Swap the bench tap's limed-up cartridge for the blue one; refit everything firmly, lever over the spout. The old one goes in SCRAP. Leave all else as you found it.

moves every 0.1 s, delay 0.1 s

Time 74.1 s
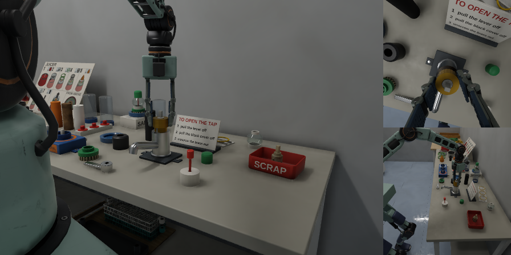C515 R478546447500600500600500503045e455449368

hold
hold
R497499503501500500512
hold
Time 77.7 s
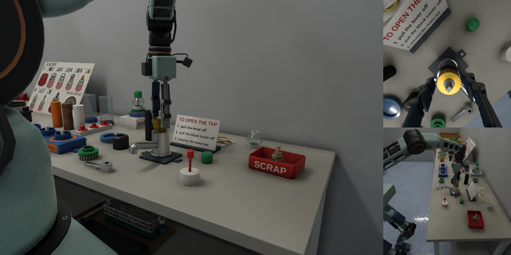C515 R477546448500600500557500418057e488454364

R501500500500446500500
R500500500500446500500
R500501500500448500500
R500500500501465500500
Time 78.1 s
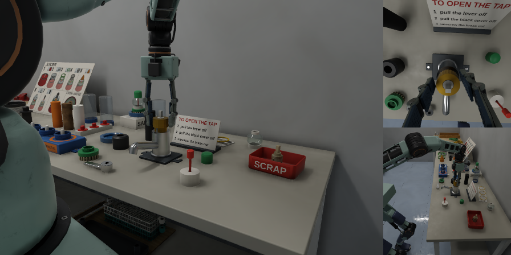C515 R477546448500600500599500485057e491457364

R500500499500482501500
R500500499500493501500
R500501500500498500500
hold
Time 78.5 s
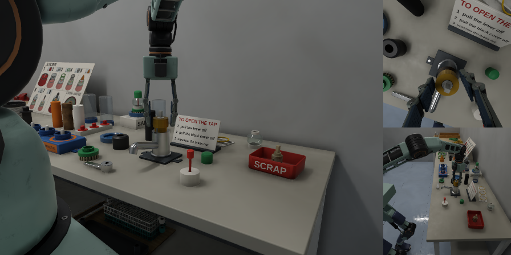C515 R477546448499600500599501511057e493458364

R499500500500501500477
hold
hold
hold
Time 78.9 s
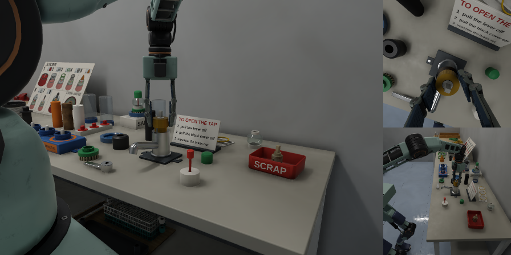C515 R477546448500600500599500511049e493458364

hold
hold
hold
hold
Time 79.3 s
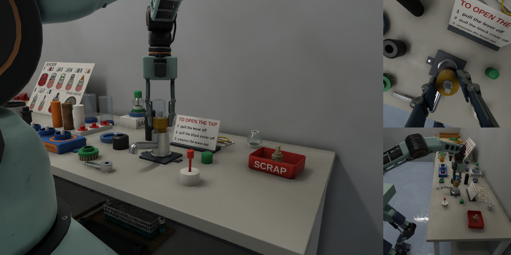C515 R477546448500600500599500511044e493458364

R500500500500514500500
R500500500500530500500
R500500500500542500500e496497501
R499500501500549500500
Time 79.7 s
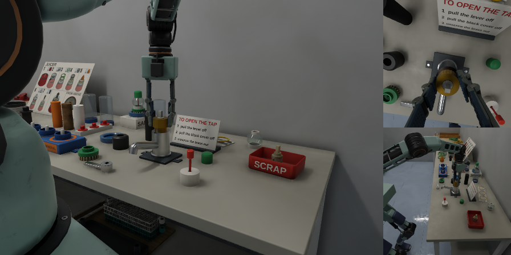C515 R477546448500600500599500489044e492457364

R499500501500552500500
R498500501500553500500
R497499501500553500500
R497499502500553500500
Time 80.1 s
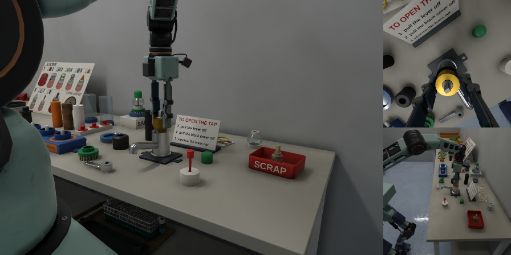C515 R478546448500600500556500417044e489454364

R496499502500553500500
R496499503500552500500
R496499504500553501500
R496499504500553501500
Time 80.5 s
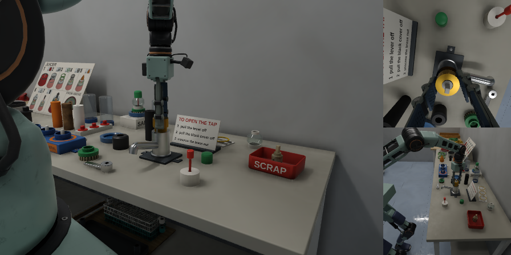C515 R478547447500600500478500402044e485451364

R496499505500553501500
R496499506500554501500
R496499506500554501500
R496499507500554501500
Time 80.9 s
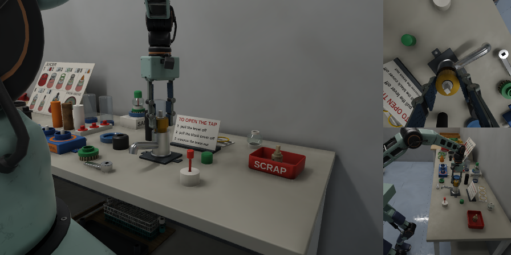C515 R478547446500600500421500439044e479449364

R497499507501553501500
R497499507501553500500
R498499507502554500500
R498499507502553500500
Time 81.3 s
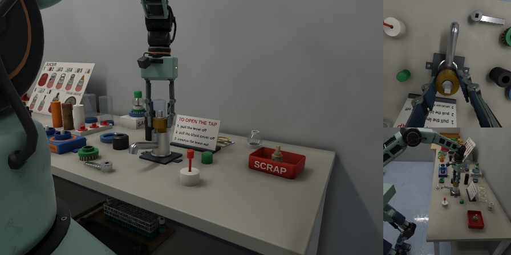C515 R477547446500600498401500515044e474448365

R499498507502552500500
R499498507502553499500
R499498507501554499500
R500498507501553499500
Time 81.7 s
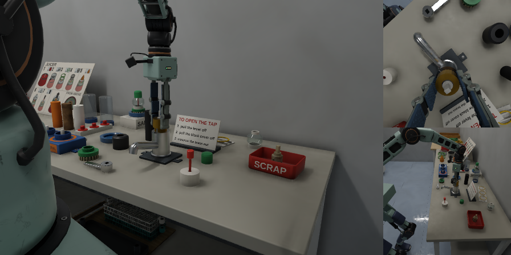C515 R477547447499600499451500587044e469448366

R500498506501552499500
R500498506501554499500
R500498505500554499500
R500498505500554499500
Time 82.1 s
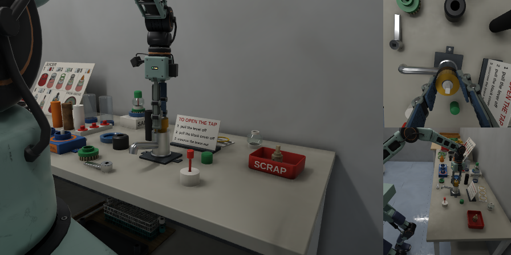C515 R477547447499600500529500596044e464447366

R499498504500552499500
R499498504499552499500
R499498503499553499500
R498498503500552500500
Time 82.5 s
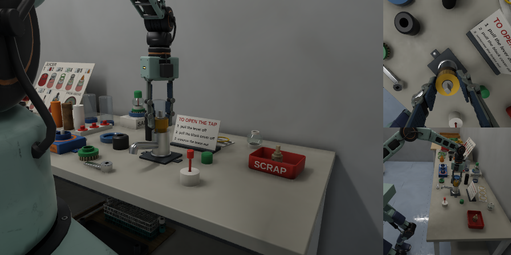C515 R478547447500600500589500546044e459448367

R498498502500545500500
R497498502500535500500
R497498502500521500500
hold
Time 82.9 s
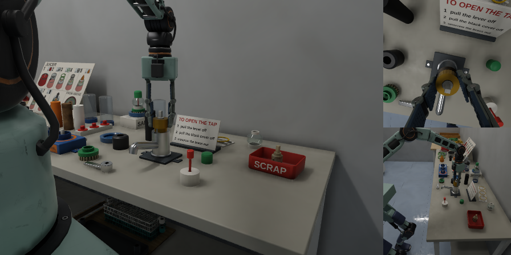C515 R478547448500600500599500487044e454450368

hold
hold
R496498502500499500513
hold
hold
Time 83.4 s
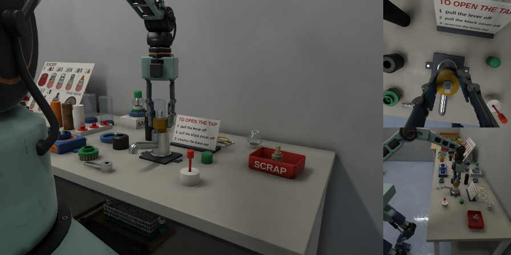C515 R478547448500600500599500484044e454450368

hold
R501500500500492500500
R501500500500478500500
R501500500500464500500
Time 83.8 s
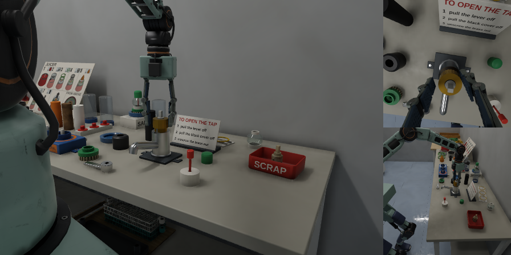C515 R477547448500600500599500489057e454450368

R500500500500455500500
R500500500500449500500
R500500500500447500500
R501500500500447500500e515497497
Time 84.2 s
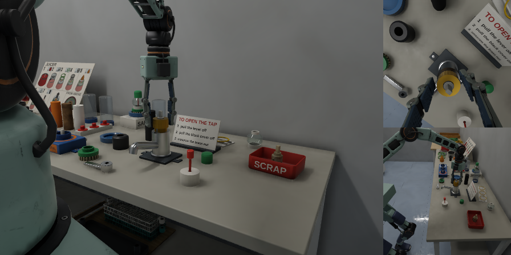C515 R477547448500600500586500550057e458449367

R501500500501448500500
R500500500501447500500
R500500500500447500500
R500500500500447500500
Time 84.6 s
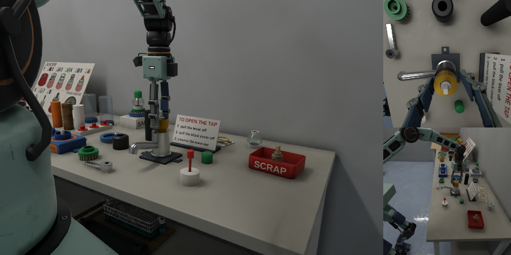C515 R477547448500600501523499597057e464448366

R501500499500448500500
R500500500500447500500
R500501500500446500500
R501501500500447500500
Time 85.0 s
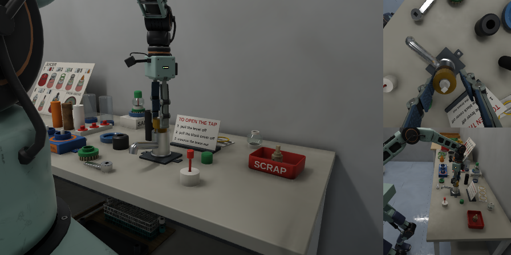C515 R477546448500600500446500584057e469448366

R501500499500447500500
R500500500500446500500
R500500500500448500500
R500500500500448500500
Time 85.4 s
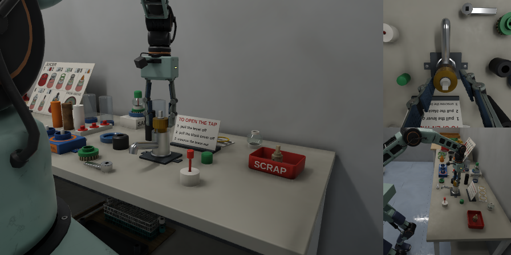C515 R477547448500600500404500529057e474448365

R500500500500447500500
R500500500500447500500
R500501500500446500500
R500501500501447500500
